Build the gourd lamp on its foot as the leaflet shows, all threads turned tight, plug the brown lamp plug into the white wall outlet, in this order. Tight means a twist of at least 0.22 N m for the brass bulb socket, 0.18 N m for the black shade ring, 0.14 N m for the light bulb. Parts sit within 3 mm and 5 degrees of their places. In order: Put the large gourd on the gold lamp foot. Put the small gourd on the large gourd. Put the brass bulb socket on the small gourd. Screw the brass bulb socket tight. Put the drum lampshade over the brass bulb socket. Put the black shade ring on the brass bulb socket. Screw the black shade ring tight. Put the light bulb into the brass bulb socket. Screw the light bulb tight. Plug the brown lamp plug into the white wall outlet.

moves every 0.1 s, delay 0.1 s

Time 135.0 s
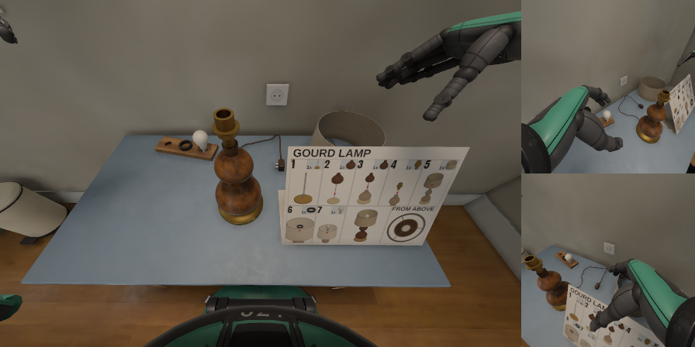C553 R560536319444582490483500599096t515488623i521606624m504606625r487607622l472604602e629524229 L400522321563577489465516408075t515498624i524409625m506408625r490460566l479461560e372523228 E500545

L513508510493502491500
L516506511494502492500e501513517
L517504511494503494500
L518502510494503495500e502508518
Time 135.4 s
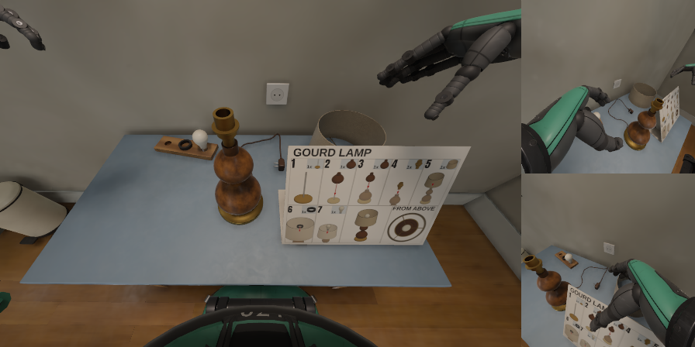C553 R560536319444582490483500599096t515488623i521606624m504606625r487607622l472604602e629524228 L405525324573566481465512407075t515498624i524409625m506408625r490460566l479461560e372530235 E500545

Re499503501 L518502510495503496500e502496513
L517499508496502498500e501493510
L515498507496502499500e502496511
L514500506495502499500e502497512
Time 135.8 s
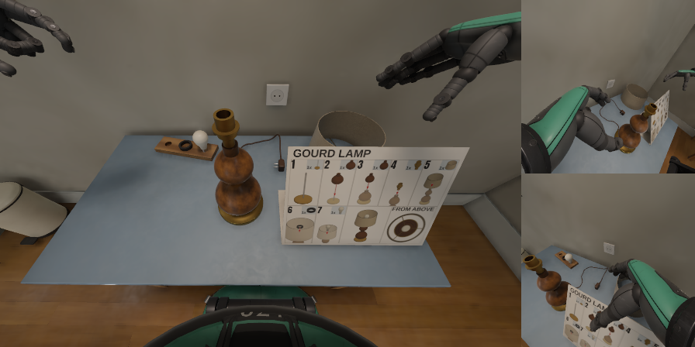C553 R560536319444582490483500599096t515488623i521606624m504606625r487607622l472604602e629525229 L413525328575560473462507408075t515498624i524409625m507408625r490460566l479461560e373531242 E500545

L512497506497502499500
L511498505497502500500
L509499503
L507498502498501500500
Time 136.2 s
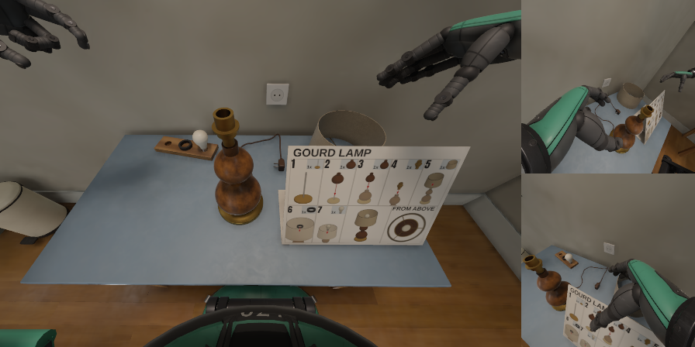C553 R560536319444582490483500599096t515488623i521606624m504606625r487607622l472604602e629525229 L418525330575558467459502409075t515498624i524409625m507408625r490460566l479461560e374530246 E500545

L504498501
L502499501
Le499495499
hold
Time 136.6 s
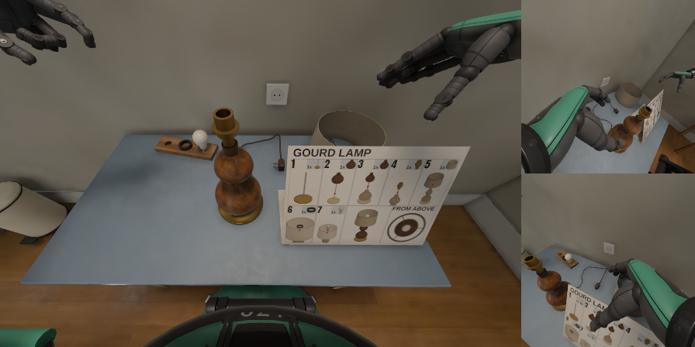C553 R560536319444582490483500599096t515488623i521606624m504606625r487607622l472604602e629525229 L420524331574557465458500409075t515498624i524409625m507408625r490460566l479461560e375530248 E500545

hold
hold
hold
Rr500497501
Ri501500500m501500500r500476499l501488505
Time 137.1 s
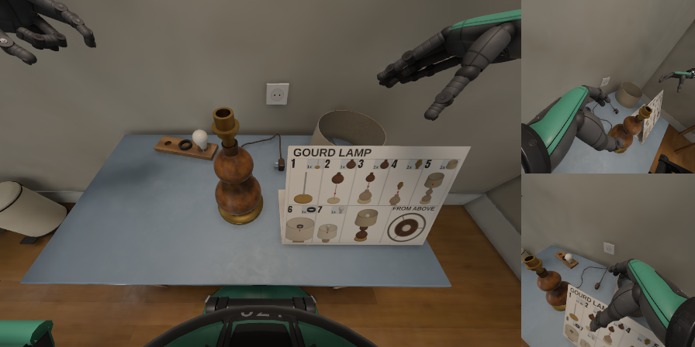C553 R560536319444582490483500599096t515488623i521606624m504606625r487607622l472604602e629525229 L420524331574557465458500409075t515498624i524409625m507408625r490460566l479461560e375528248 E500545

Ri502500500m502500500r501442481l504457504
Ri502500500r502441455l507438480
Rr503463450l505451456
Rr501490469l503479457
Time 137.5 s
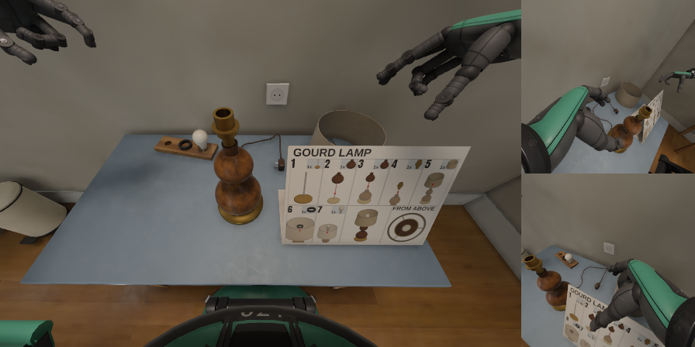C553 R560536319444582490483500599096t515488623i523605624m506606625r489543590l477547595e629525229 L420524331574557465458500409075t515498624i524409625m507408625r490460566l479461560e375528248 E500545

Rr501499490l500499476
Rr500500498l501500495
R500500500t500503501i501493501m500496500r500501495l501501497
R501501502499500498500t500509501i501488501m500491500
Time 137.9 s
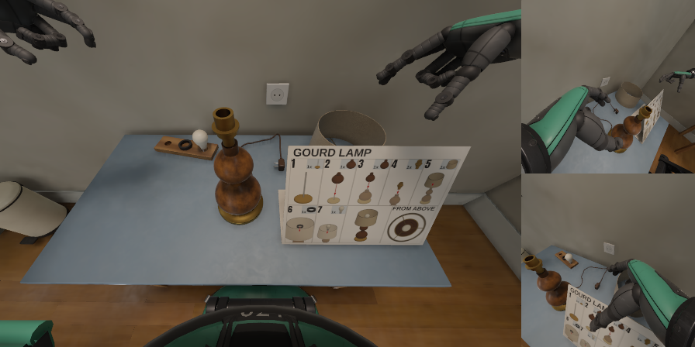C553 R560536319444582490483500599096t515488623i523605624m506606625r490540570l479538562e629525229 L420524331574557465458500409075t515498624i524409625m507408625r490460566l479461560e375528248 E500545

R502504505498500494500t500511501i500486500m500488500l500501498
R504509510496501489500t500511500i500488500m500488500r500500499
R506515514494501485500t500512500i500488500m500488500 L500500500
R507520517491502480500t500513500i500488500m500488500
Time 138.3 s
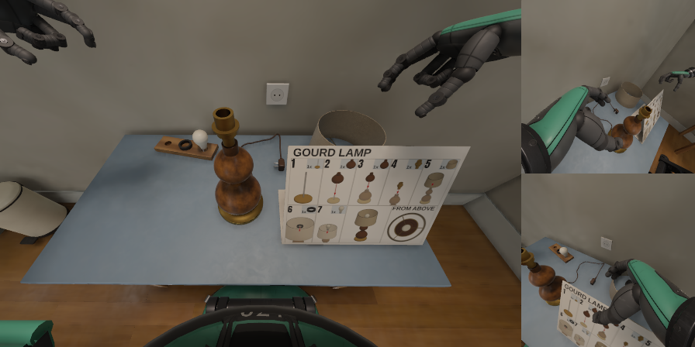C553 R562539322453587487484506599074t515501624i524588625m506592625r490540566l479539559e628529235 L420524331574557465458500409075t515498624i524409625m507408625r490460566l479461560e375528248 E500545

R506526517490502476500t500514500i500495500m500488500
R505530514489502474500t500505500i500496500m500495500
R503531509489502476500t500503500m500495500
R502527504491502480500t500499500i500499500m500499500
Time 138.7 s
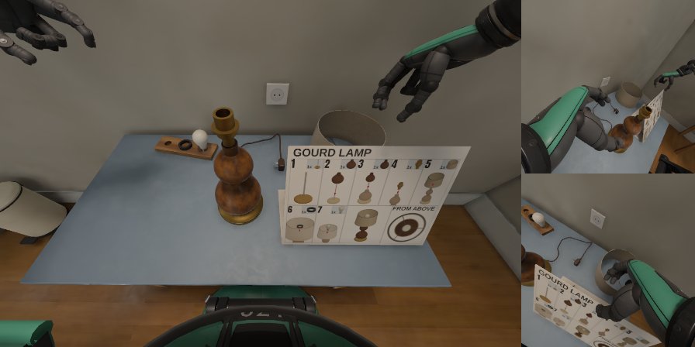C553 R566550328482595474492525597051t515513624i524579625m506580625r490540566l479539559e623538255 L420524331574557465458500409075t515498624i524409625m507408625r490460566l479461560e375528247 E500545

R501522501494501484500t500511499i499495500m500494499r500500498l500500499
R501516499496501490500t500502500i500499500m500499500r500499500l500499500
R500510498498500495500t500508499i500495499m500495499r500500499l500500499
R500505498499500498500t500497500i500502500m500501500r500500501l500500501
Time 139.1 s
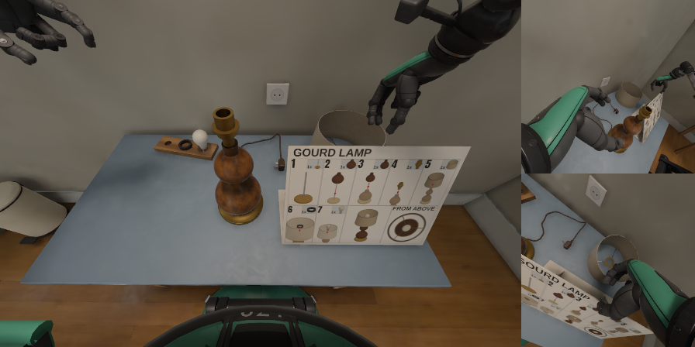C553 R567558328499594466500534594042t515519624i523576625m506576625r490540566l479539559e619540263 L420524331574557465458500409075t515498624i524409625m507408625r490460566l479461560e375528248 E500545

Ri500502500
hold
hold
R500503498t500504500i500496500m500497500
R500507496t500505500m500496500
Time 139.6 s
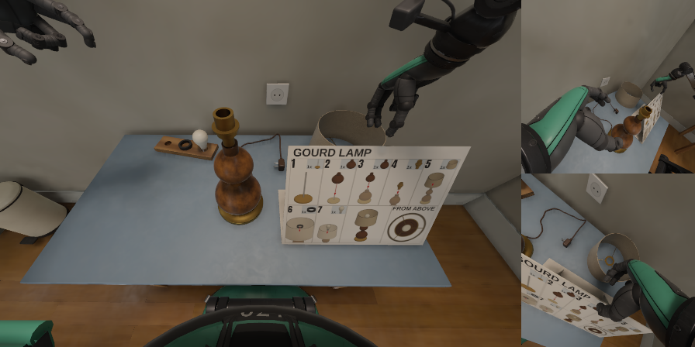C553 R567559328500594466500534594045t515517624i524577625m506577625r490540566l478539560e618541263 L420524331574557465458500409075t515498624i524409625m507408625r490460566l479461560e375528248 E500545

R500513492i500495500m500496500
R500518488t500504500i500496500m500496500
R500521486t500503500i500496500m500496500
R500520487500501500500t500503500i500496500m500496500
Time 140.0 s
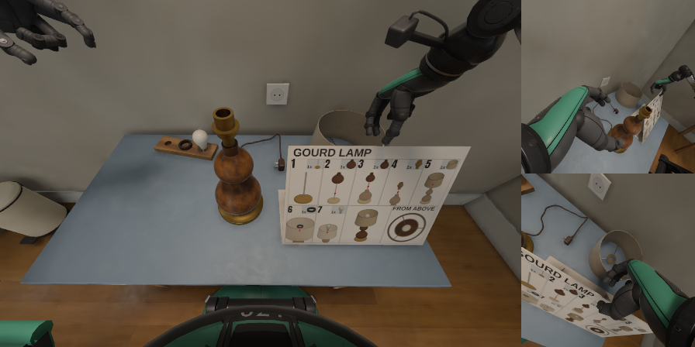C553 R567564325500594466500534594035t515522624i523572625m506572625r490540566l478539560e620541259 L420524331574557465458500409075t515498624i524409625m507408625r490460566l479461560e375528248 E500545

R500516490t500503500i500496500m500496500
R500511493t500503500i500496500m501496500
R500506496t500503500i500496500m501496500
Rt500504500i500496500m500496500
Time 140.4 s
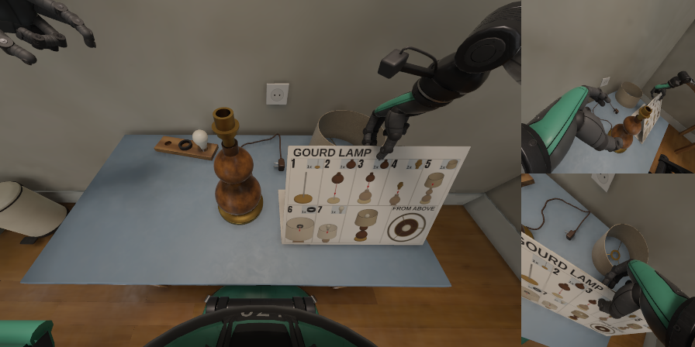C553 R567571321500594466501534594026t515525624i523567625m506567625r490540566l478539560e623541254 L420524331574557465458500409075t515498624i524409625m507408625r490460566l479461560e375528248 E500545

Ri500496500m500496500
Rt500504500i500496500m500496500
Rt499504500i500496500m500496500
Rt499504500i500495500m500496500
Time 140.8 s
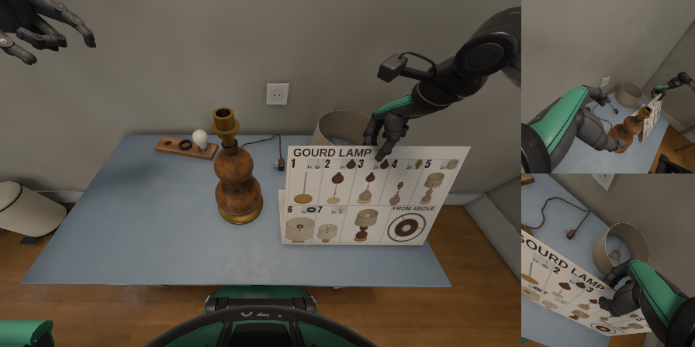C553 R567572320500594466501534594018t516529624i524562625m506562625r490540566l478539560e623541254 L420524331574557465458500409075t515498624i524409625m507408625r490460566l479461560e375528248 E500545

Rt500504500i500495500m500496500
Rt500504500i500495500m500496500
Rt500504500i500495500m500496500
Rt500504500i500501500m500495500
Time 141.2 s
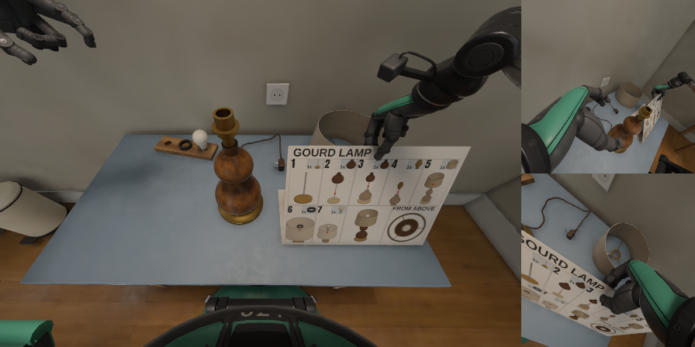C553 R567572320500594466501534594008t515534624i524557626m507557625r490540566l478539560e623541254 L420524331574557465458500409075t515498624i524409625m507408625r490460566l479461560e375528248 E500545

Rt500504500m500495500
Rt500504500i500502500m499500500
Rt500504500m500501500
Rt501509497i499494498m499494497r500500499l501500499
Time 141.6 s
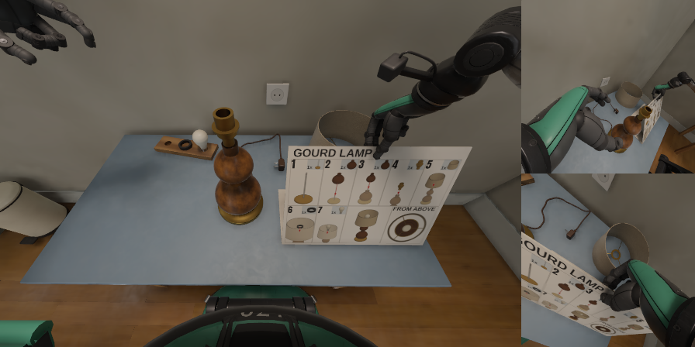C553 R567572320500594466501534594002t515538624i524557626m506554626r490540566l478539560e623541254 L420524331574557465458500409075t515498624i524409625m507408625r490460566l479461560e375528248 E500545

Rt502518492i498489496m499488494r500500497l501500497
Rt503525487i497486494m499484491
Rm499485492r500500497l501500497
R501498499r500500497l501500497
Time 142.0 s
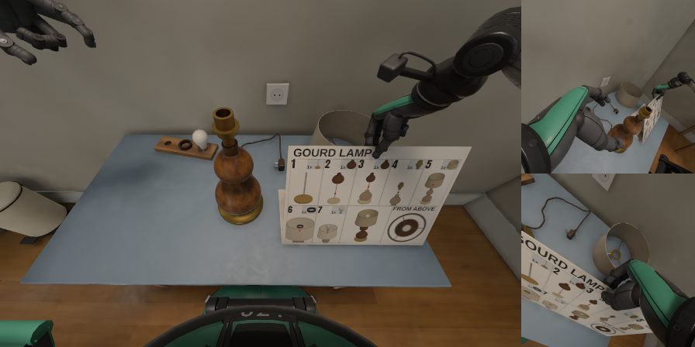C553 R567572320500594466501534594000t515541623i523554625m504554625r490540564l479539557e623541254 L420524331574557465458500409075t515498624i524409625m507408625r490460566l479461560e375528248 E500545

R502497498r500500497
R506496495500502500500r500500497l500500498
R511496491500505500500r500500497l500500498
R518497485500507500500
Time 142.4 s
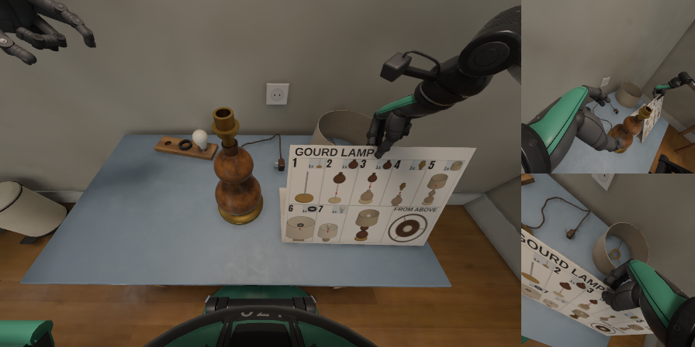C553 R568571319500594466501534594000t514541623i523554625m503553625r490540561l479539554e624540252 L420524331574557465458500409075t515498624i524409625m507408625r490460566l479461560e375528248 E500545

R522497482500509500500r500501498l500501498
R524498480500511500500
R525499480500512500500
R526500480500513500500r500501499l500501499
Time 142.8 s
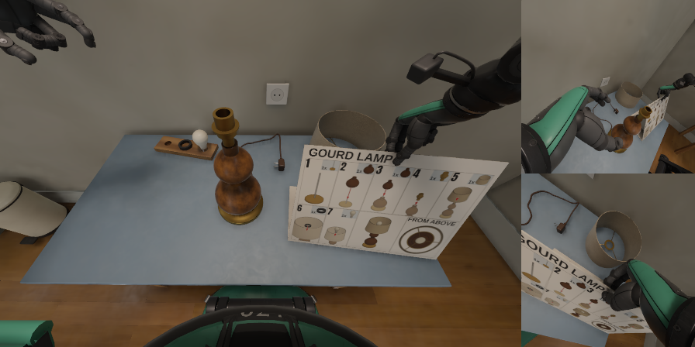C553 R576570313495594467513534593000t514541623i523554625m503553625r490540558l479540552e628534240 L420524331574557465458500409075t515498624i524409625m507408625r490460566l479461560e375528248 E500545

R525499480500514500500
R525499480499516500500
R525499480499517500500t503524489r499501499l500501500
R524499480500518500500
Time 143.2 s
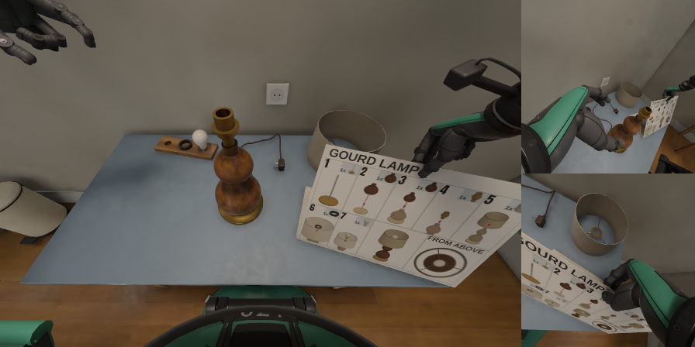C553 R586571304488594468532534589000t514541623i523554625m503554625r490541557l478541551e628522224 L420524331574557465458500409075t515498624i524409625m507408625r490460566l479461560e375528248 E500545

R524499480500519499500
R524498480499521499500
R524499480499522500500
R523499480500524500500
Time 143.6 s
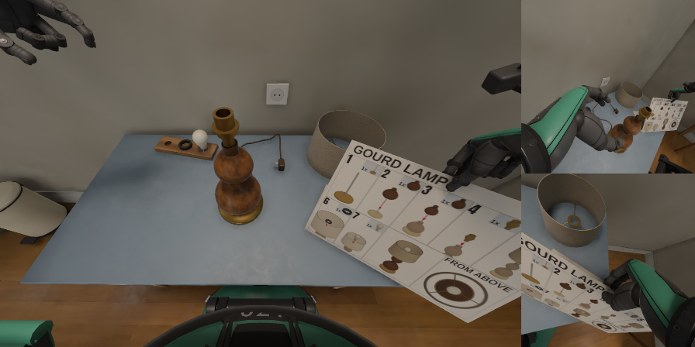C553 R596571296480594472555534577000t514541623i523553624m503553625r490542556l478542551e625513211 L420524331574557465458500409075t515498624i524409625m507408625r490460566l479461560e375528248 E500545

R521499480500525499500
R519499481500526499500
R516499482499526499500
R513500484499526500500
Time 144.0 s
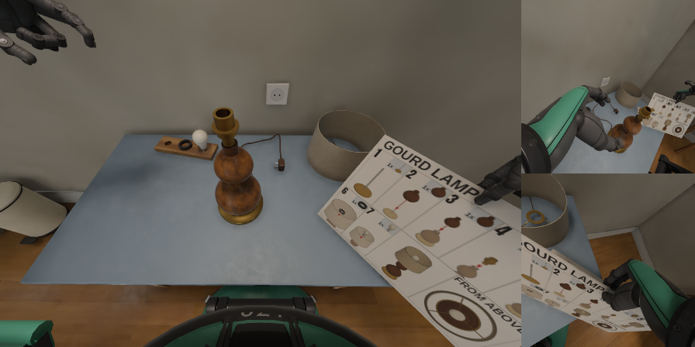C553 R605571288472594482578534553000t514541623i523553624m503553625r490542556l478542551e620507201 L420524331574557465458500409075t515498624i524409625m507408625r490460566l479461560e375528248 E500545

R510500486499524500500
R507501489500520500500m501485492r500501499
R504501492500515499500
R502501496499510499500e502501500
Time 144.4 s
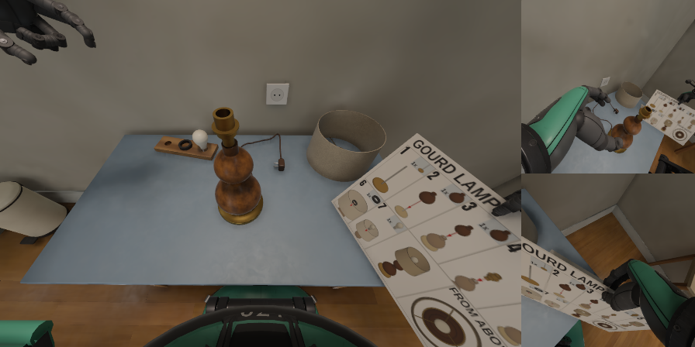C553 R609571283467594492591534524000t514541623i523553624m506553625r490542556l478542551e617504197 L420524331574557465458500409075t515498624i524409625m507408625r490460566l479461560e375528248 E500545

R501501498t502524489i498490496m496487494
R500502500
R500501500500500500500
R499500500m496486492
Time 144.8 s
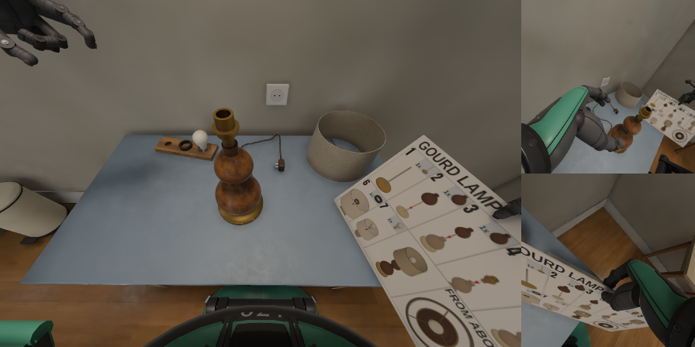C553 R610572282467594494593534515000t514541623i523553625m509554626r490543556l478542551e618505198 L420525331574557465458500409075t515498624i524409625m507408625r490460566l479461560e375528248 E500545

hold
Rt502518492i499492497m497489494
Rt501506498i500497499m499496499
R500500500500501500500t500499500i500501500m501500500
Rt500499500i499501500m501501500
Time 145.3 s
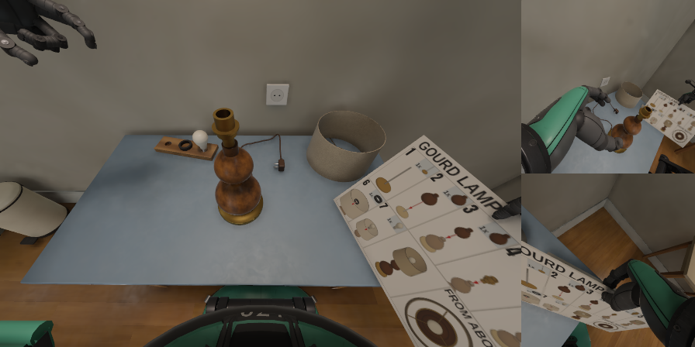C553 R610572282467594495593534515000t514540624i523553625m508554626r490543556l478542551e618505198 L420524331574557465458500409075t515498624i524409625m507408625r490460566l479461560e375528248 E500545

Rt500499500i499502500m501502500
R500499500t500498500i500502500m501502500
R502496500t500494500i500506500m500506499r500499501l500499501
R506489501500499500500t501488500i501513499m499513498r500497503l500500503
R509483502t501484500i501520499m499519497r500498506l500499504
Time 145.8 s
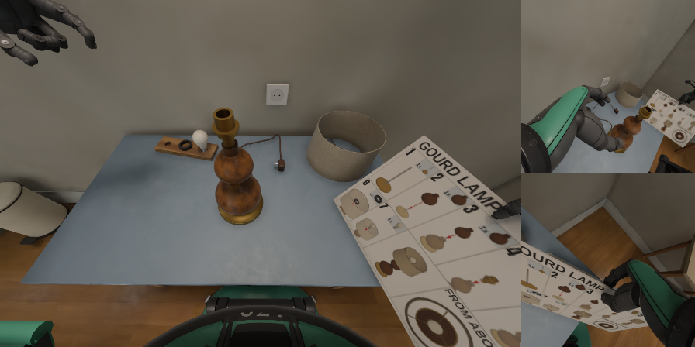C553 R610572282467594495593534514006t514537624i523558625m509559626r490542556l478542551e618505198 L420524331574557465458500409075t515498624i524409625m507408625r490460566l479461560e375528248 E500545

R511478503t501483501i500523499m497521498r500499504l501498506
R513477504i500511501m498510501r500500503
R511482503i500501501m499501501r500500502l500500502
R507488502m500497501r500500502l500500502
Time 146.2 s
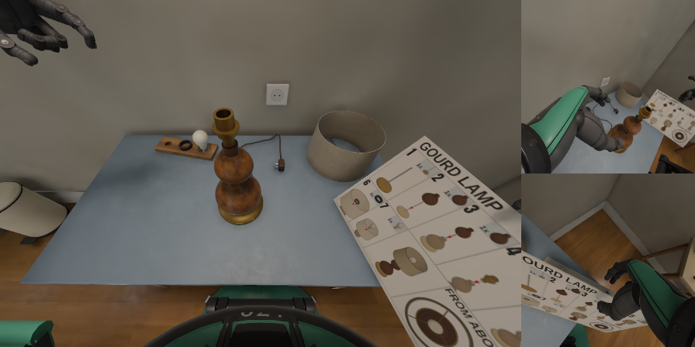C553 R614563283467594495593534515047t515518624i523581624m507581624r490540562l478540557e617505197 L420524331574557465458500409075t515498624i524409625m507408625r490460566l479461560e375528248 E500545

Rr500500502
R501498500r500500502
Rr500500502
Rr500500502
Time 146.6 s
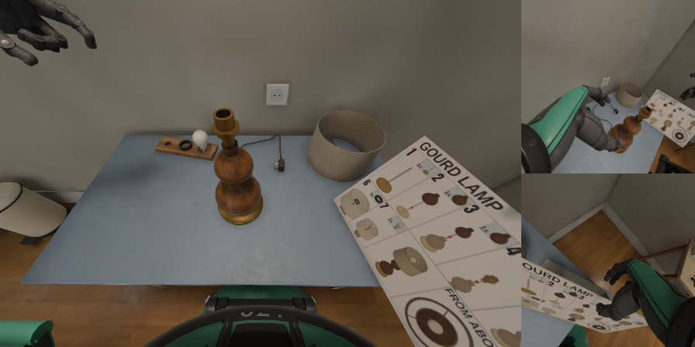C553 R616560284467594494593534515046t515516625i524578625m507578625r490540565l478540559e617505197 L420525331574557465458500409075t515498624i524409625m507408625r490460566l479461560e375528248 E500545

hold
Rt500497500i500504501m500501500r500500502
Rt500488501i499513502m499508501r500498512l501498505
Rt500479500i498520500m499519501r498512541l501500526
Rt500476498i498520498m498524500r497544553l497523546
Rt500483497i498515497m498520499r497561540l492559538
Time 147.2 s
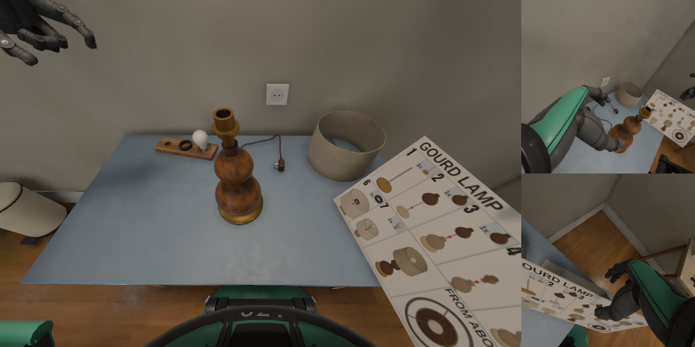C553 R616560284467594494593534515069t515505626i523591627m506587626r490538583l479537568e617505197 L420524331574557465458500409075t515498624i524409625m507408625r490460566l479461560e375528248 E500545

Rt500491498i499508498r500549514l492562515
Rr501527499l496537497
Rm500501500r500513498l500513495
Rr500507499l501505497
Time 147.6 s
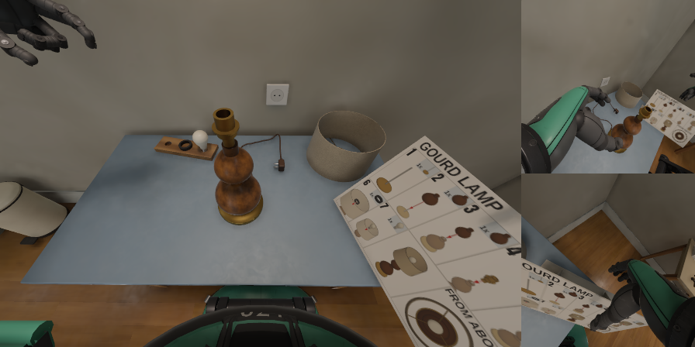C553 R616560284467594494593534515096t515488623i521605624m504606625r488600623l471599605e617505197 L420524331574557465458500409075t515498624i524409625m507408625r490460566l479461560e375528248 E500545

hold
Rl500502499
hold
hold
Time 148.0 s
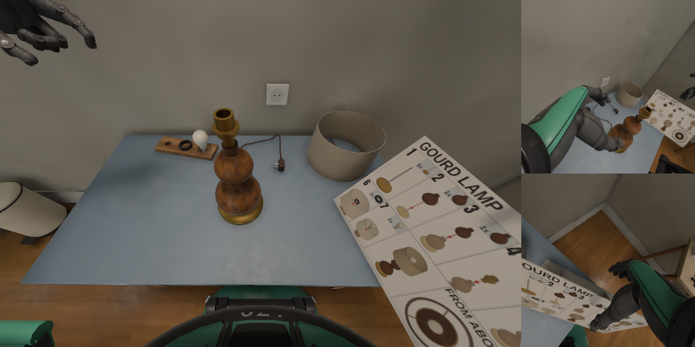C553 R616560284467594494593534515096t515487623i521606624m504607625r488607622l473601604e617504197 L420524331574557465458500409075t515498624i524409625m507408625r490460566l479461560e375528248 E500545

hold
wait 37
Rt500503501i500499501m500499500r500499500
R502499504t500511501i500489501m500494500r500494500l500496502
R504498508501500499500t500516501i500484501m500488500r500488500l501491505
